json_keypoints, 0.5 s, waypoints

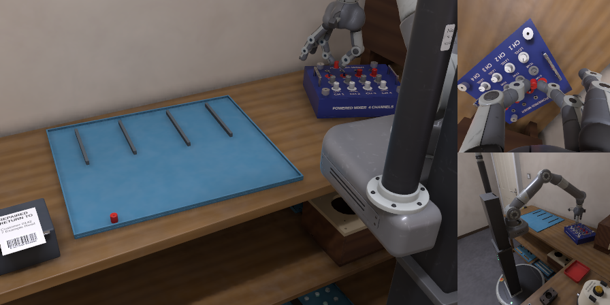R 682 -171 937, 3 3 -100, 80 59 4, 10, tips 0 -18 176, 30 95 176, 0 16 178, -30 95 176. Base. Camera -567 600 1549, 79 -28 -55, -33 -94 0
{"arm": {"points": [678.8, -174.5, 1057.3, 670.3, -180.2, 936.8, 694.4, -162.4, 938.0], "thumb": [0.0, -17.7, 175.5], "index": [30.3, 94.6, 176.2], "middle": [0.0, 15.6, 177.7], "ring": [-30.3, 95.0, 175.8]}, "base": [0.0, 0.0, 0.000]}

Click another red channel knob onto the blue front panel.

{"arm": {"points": [700.7, -218.9, 1033.1, 697.2, -221.9, 912.8, 713.7, -210.5, 913.7], "thumb": [0.0, -6.5, 171.6], "index": [30.3, 94.4, 176.3], "middle": [0.0, -1.4, 170.7], "ring": [-30.3, 94.6, 176.0]}}
